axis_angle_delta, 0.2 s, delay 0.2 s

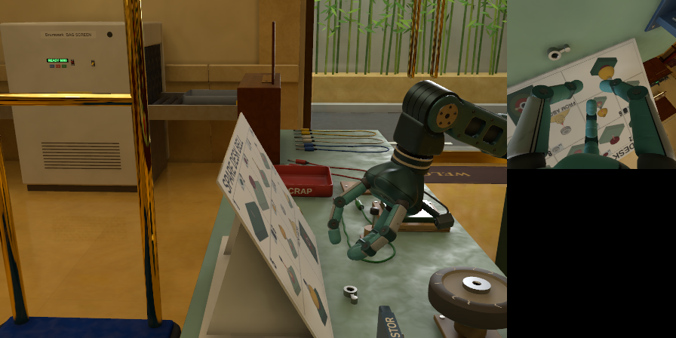R 503 -280 982, 60 -36 -71, 75 -4 66, 31, tips 0 -24 152, 21 12 152, -21 12 152. Base. Camera 1176 -36 1323, -81 -51 -29, -53 85 0

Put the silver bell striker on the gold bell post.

position: -0.4 -0.5 -2.7; rotation: -0.01 0.73 0.68 42.9; gripper: 3.1; thumb: 0.0 0.1 -0.1; index: 0.0 0.0 0.0; middle: 0.0 0.0 0.0
base: 0.0 0.0 0.0
